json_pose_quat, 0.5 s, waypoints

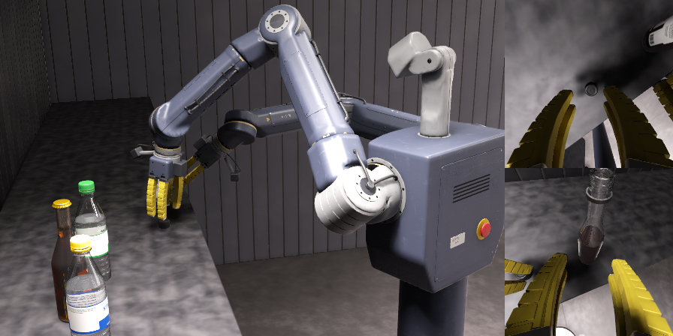R 653 269 1180, 59 48 -64, 64 -77 0, 72. L 545 380 1149, 16 5 -99, 50 -87 4, 50. Camera -776 1113 1697, 76 -59 -28, -62 -79 -3
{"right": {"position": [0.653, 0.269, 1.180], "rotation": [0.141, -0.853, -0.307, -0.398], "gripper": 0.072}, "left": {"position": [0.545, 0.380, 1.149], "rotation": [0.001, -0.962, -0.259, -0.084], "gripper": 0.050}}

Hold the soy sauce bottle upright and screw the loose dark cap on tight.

{"right": {"position": [0.690, 0.301, 1.156], "rotation": [0.145, -0.853, -0.306, -0.398], "gripper": 0.066}, "left": {"position": [0.551, 0.382, 1.117], "rotation": [-0.001, -0.965, -0.260, -0.002], "gripper": 0.043}}
